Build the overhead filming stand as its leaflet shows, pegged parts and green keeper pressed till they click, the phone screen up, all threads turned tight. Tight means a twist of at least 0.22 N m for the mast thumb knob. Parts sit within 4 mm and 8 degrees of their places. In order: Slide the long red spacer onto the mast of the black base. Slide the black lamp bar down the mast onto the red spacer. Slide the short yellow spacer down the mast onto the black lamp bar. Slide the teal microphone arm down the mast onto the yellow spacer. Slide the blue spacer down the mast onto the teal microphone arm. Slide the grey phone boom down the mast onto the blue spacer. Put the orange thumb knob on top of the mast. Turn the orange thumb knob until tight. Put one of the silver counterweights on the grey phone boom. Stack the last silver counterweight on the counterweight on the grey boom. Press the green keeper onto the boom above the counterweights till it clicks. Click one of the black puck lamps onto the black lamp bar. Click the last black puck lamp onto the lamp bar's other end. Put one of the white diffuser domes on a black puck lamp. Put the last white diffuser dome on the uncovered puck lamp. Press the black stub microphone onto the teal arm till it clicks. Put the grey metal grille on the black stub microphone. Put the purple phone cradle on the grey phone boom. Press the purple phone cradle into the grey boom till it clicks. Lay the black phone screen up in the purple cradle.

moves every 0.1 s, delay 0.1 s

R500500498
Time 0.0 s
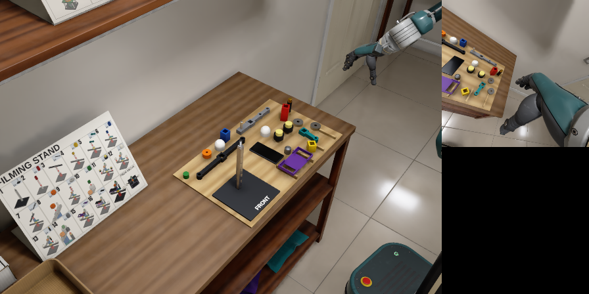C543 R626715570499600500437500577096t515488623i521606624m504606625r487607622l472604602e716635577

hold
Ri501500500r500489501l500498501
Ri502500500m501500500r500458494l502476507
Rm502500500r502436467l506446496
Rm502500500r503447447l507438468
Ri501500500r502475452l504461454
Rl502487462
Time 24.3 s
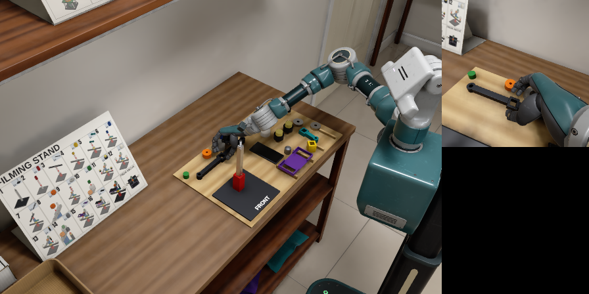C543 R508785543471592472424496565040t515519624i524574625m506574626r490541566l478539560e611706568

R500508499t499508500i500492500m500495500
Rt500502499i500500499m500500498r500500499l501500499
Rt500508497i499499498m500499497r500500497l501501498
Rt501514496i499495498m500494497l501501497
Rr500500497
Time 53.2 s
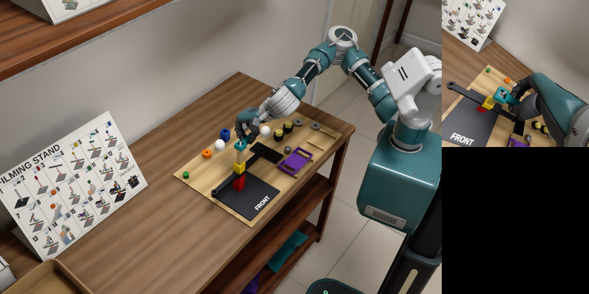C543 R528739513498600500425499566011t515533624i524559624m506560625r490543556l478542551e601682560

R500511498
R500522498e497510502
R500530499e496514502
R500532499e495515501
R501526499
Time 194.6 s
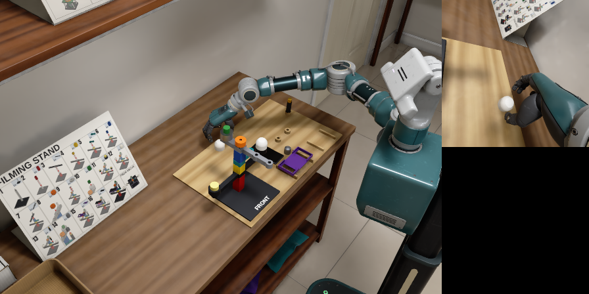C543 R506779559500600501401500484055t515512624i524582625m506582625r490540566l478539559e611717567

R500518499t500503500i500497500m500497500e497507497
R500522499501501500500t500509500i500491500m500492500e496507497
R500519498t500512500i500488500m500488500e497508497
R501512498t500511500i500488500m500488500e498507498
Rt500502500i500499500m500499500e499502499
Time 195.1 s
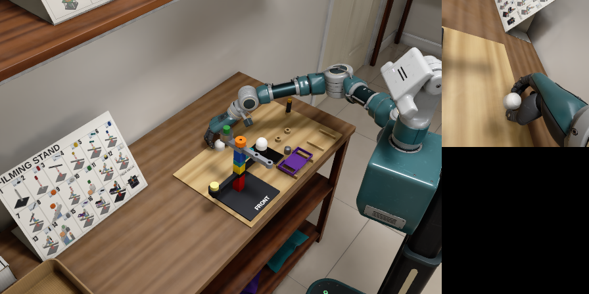C543 R506788559500600501401500485037t515521624i524573625m506573625r490540566l478539559e610720566

Rt501507499i499498500m500499499r500500498l501500499
Rt502514497i499496499m500496498r500500497l501500497
Rt501516496i499493498m500493497
Rt501516496i499490498m500491498r500500497
Rr500500497l500500498
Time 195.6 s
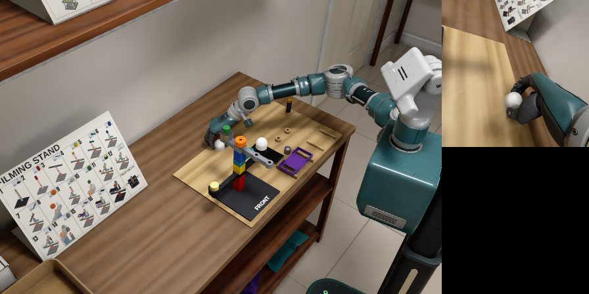C543 R506788559500600501401500485033t515524624i524572625m506572625r490540563l479539557e610720566

Ri499490498l500500498
R500497498r500500497l500501498
R500485498l501501498
R500469499r500501497l500501498
R501452499
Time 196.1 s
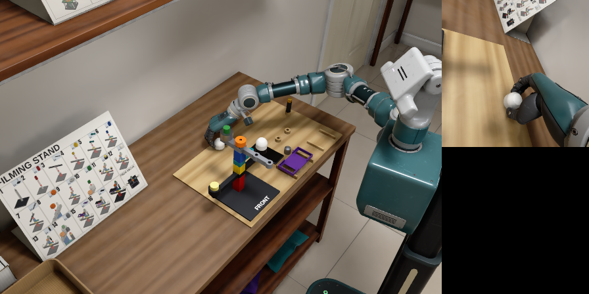C543 R506784559500600501401500485033t515523624i524571625m506571625r491540559l479540554e610719566

R501441498l500500498e504474505
R500435499e501473503
R500434498r499501499l500501498
R500434498
R501435497e496471498
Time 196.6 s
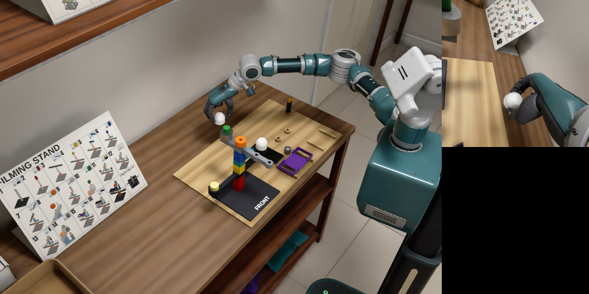C543 R506755559500600501401500485033t515523624i524571625m506571625r490541557l479541551e612706568

R500435490t500516496r500502499e493469496
R499437480e491471494
R498447465500501500500
R498462451
R497479441500502500500
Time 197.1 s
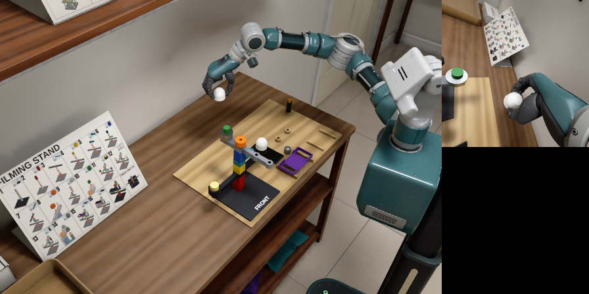C543 R506720548500600501401500486033t515523624i524571625m506571625r490543556l478542551e609691566

R496494436
R497504434500502500500e481490488
R497508433499502500500e479490486
R497511434499502500500
R497516436500502500500
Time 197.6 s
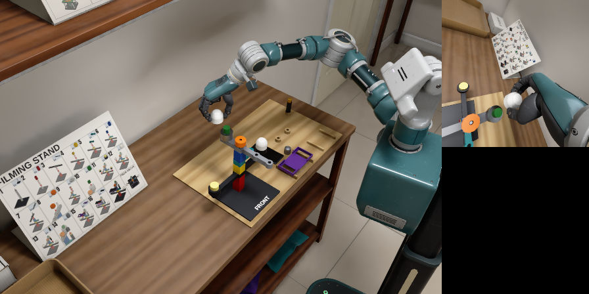C543 R504718517500600501401500489033t514523624i524571625m506571625r490543556l478542551e599684560

R498525440500502500500
R498535445e472507480
R498546457500501500500e475515483
R499553469500501500500e480522488
R500550481e487523493
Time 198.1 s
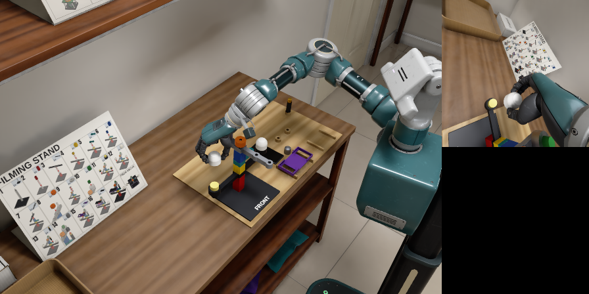C543 R502738486500600501400500492033t514523624i524571625m506571625r490543556l478542551e584687549

R501540491
R501525496
R500513498
R500505498t502516496
hold
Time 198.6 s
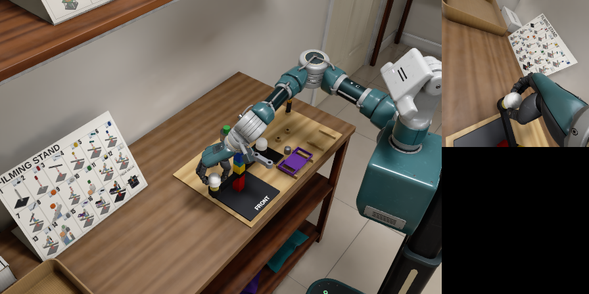C543 R502753482500600501400500492033t514523624i524571625m506571625r490543556l478542551e580696547

hold
hold
hold
R501501499501501500500
R502503499503501501500
R502505499
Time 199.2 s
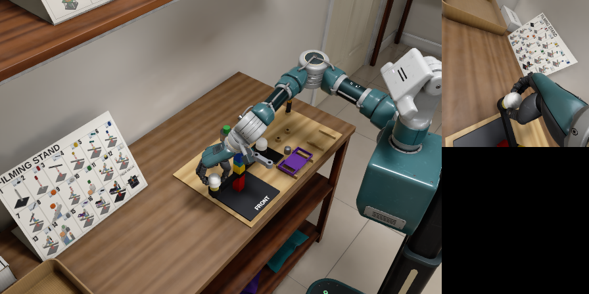C543 R502754482500600501400500493033t515523624i524571625m506571625r490543556l478542551e580696547

R501505499
R500505499
R500505499
R500504499
hold
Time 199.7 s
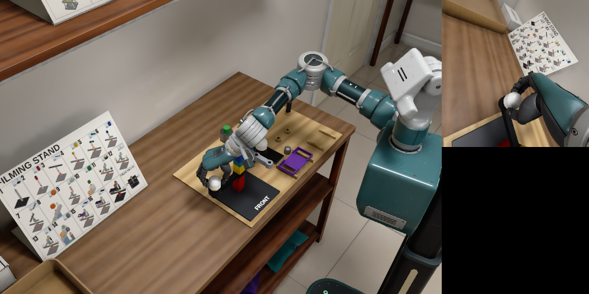C543 R502757482499600503400499493033t515523624i524571625m506571625r490543556l478542551e579697547

hold
R501500498
hold
R500502499
R500506499
R501506499t500508499i499495500m500496499
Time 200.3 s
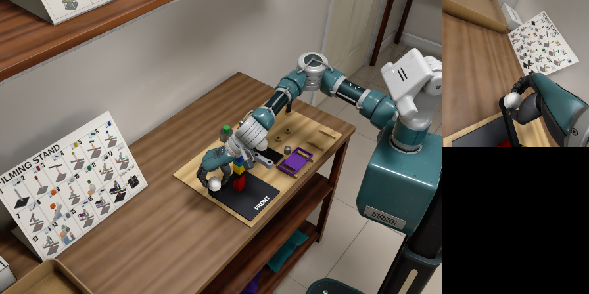C543 R502758482499600503400499493033t515523624i524571625m506571625r490543556l478542551e579698547

R501503498t500499500i500499500m500499500
Ri500501500m500501500
Rt500499500i500502500m500502500
Rt500499500i500502500m500503500
Rt500498500i500503500m500503500
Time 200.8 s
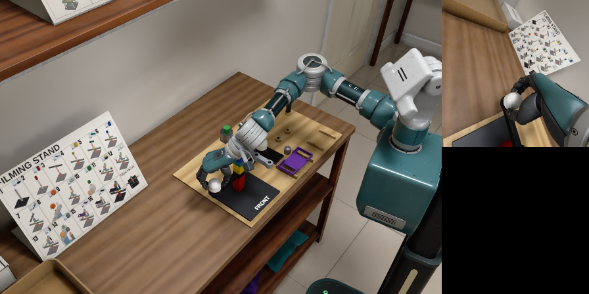C543 R502759482499600503400499493037t515521624i524573626m506573626r490543556l478542551e579699547

Rt500493500i500507500m500507500r500498504l500499503
Rt500493500r500499503
Rr500498507l501498506
Ri499501500l500499503
Rr500500504
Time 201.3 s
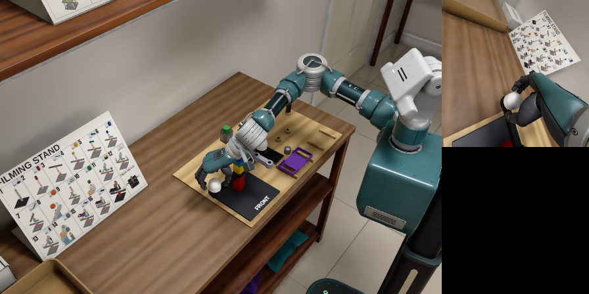C543 R502759482499600503400499493051t515514624i524580626m506580626r490542560l478540554e579699547

Rr500500502l500500502
Rr500500502
hold
Rr500500502l500500502
Rr500499501
hold
Rl501500501
hold
R500500499
hold
R501500499
hold
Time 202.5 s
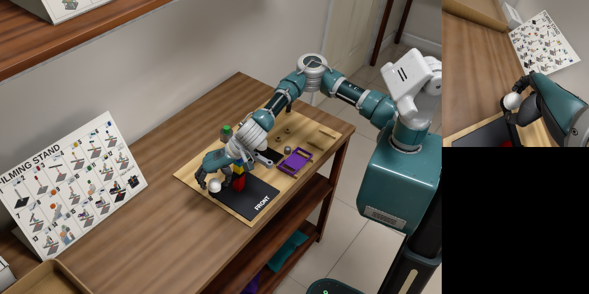C543 R502759482499600503400499493052t515514624i523580626m506581626r490540566l479539560e579699547

hold
R500486499
R500470499e503481501
R501452498e504473500
R501442499e505469498
R503437503e509468500
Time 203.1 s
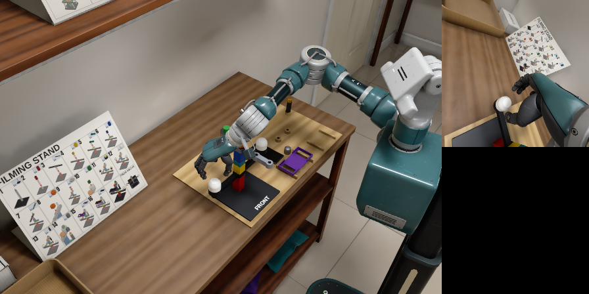C543 R502744482499600503400499493052t515514624i523580626m506581626r490540566l479539560e580692547

R507438510t500503500i500497500m500497500
R515448524500499500500t500505500i500495500m500494500
R523462538i500495500
R529482548500499500500t500504500i500495500m500494500e542500531
R532500553t500504500e548509533
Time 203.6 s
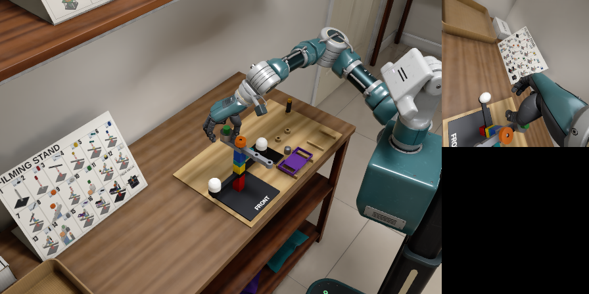C543 R508718493498600503400499492043t515517624i523576626m506576626r490540566l479539560e591679553

R533513553500499499500t500504499i500497499m500497499e550517531
R532518552500499499500t500501500i500499500m500499500e551523528
R531519551t500502500i500498500m500498500e552522523
R531519552500499500500t500507499i500496499m500496499r500501498l500500498e554520518
R531520552500498500500t500500501i501500500m500501500r500501500l500499500
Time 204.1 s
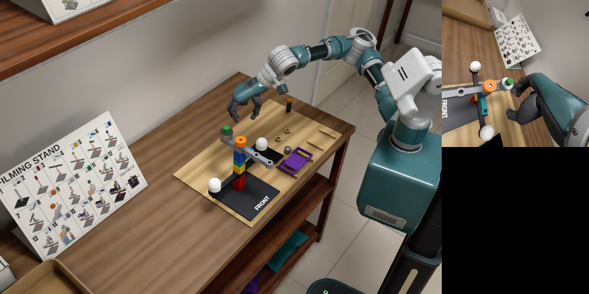C543 R526724523499600503400499491036t515521624i523572625m506572625r490540566l479539560e619688569

R532520552t500499500i500502500m500502500r500500501
R532519552500499499500l500500501
R531518552500499499500
R531519552500499499500t500499500
R532519552e539508495
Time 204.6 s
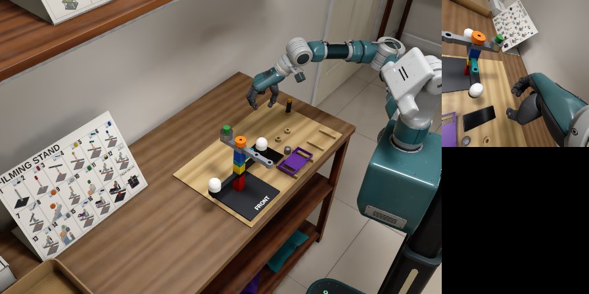C543 R543735552499600502401499488035t515522624i523572625m506572625r490540566l479539560e646698573

R532519553500499500500
R531518553500499500500
R532518553500499499500
R532518552500499499500
R532519552500498500500
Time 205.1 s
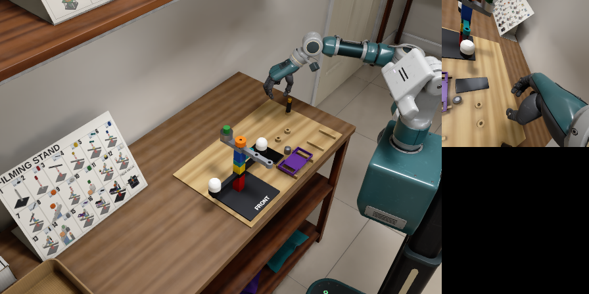C543 R562746585500600501401500486036t515521624i523573625m506572625r490540566l479539560e664703570

R531520551
R528526547
R524531539e496503502
R516531524e495502502
R507525510501499500500
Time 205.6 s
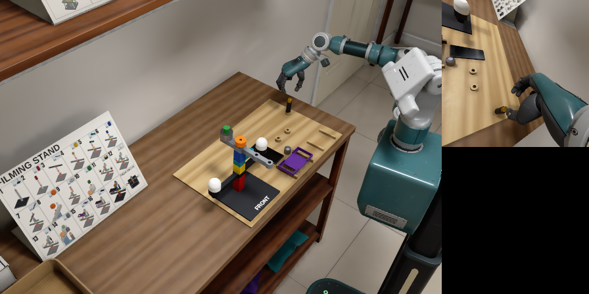C543 R577761610500600500401500485036t515521624i523573625m506572625r490540566l479539560e667705569

R502516501
R500508499
hold
hold
R500499498
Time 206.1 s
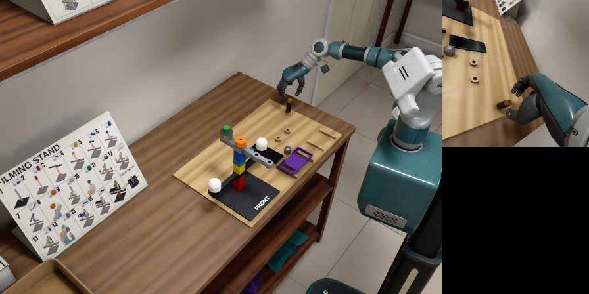C543 R578767612500600501401500484036t515521624i523573625m506572625r490540566l479539560e666706570

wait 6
R501498498
hold
hold
hold
R500508499
R500516499
